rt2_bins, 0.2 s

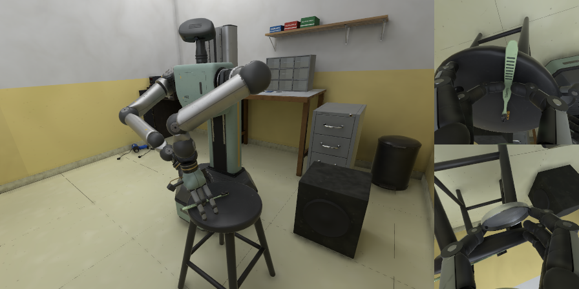R 336 231 419, -26 67 -70, -96 -9 27, 60, tips 0 -42 145, 23 44 147, 0 36 147, -23 36 147. L 467 329 459, -9 12 -99, -35 -93 -8, 8, tips 0 15 129, 23 -83 142, 0 -10 131, -23 -83 142. Camera 905 801 933, -71 -61 -35, -63 77 -5

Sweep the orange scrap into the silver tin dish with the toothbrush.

0 128 128 128 128 128 128 140 128 128 128 128 128 128 128 128 128 128 128 128 128 132 128 128 127 152 255 128 128 128 128 128 128 128 128 128 128 128 128
